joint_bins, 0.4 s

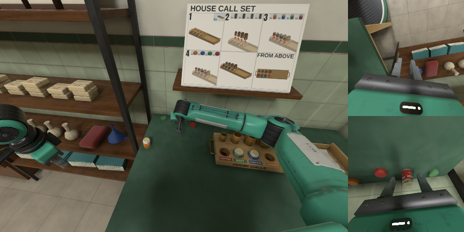R joints 71 30 -81 92 42 -78 73, 722 -130 876, 54 -7 -84, 14 99 1, 60. L joints 111 76 -107 132 90 -84 19, 439 340 999, 13 -1 -99, 59 81 7, 24. Torso joints 615. Base. Head -8 40. Camera 140 -10 1415, 76 -11 -65, -14 -99 0

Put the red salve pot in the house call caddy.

128 127 128 127 128 128 127 140 128 128 128 128 128 128 128 55 128 128 128 128 128 128
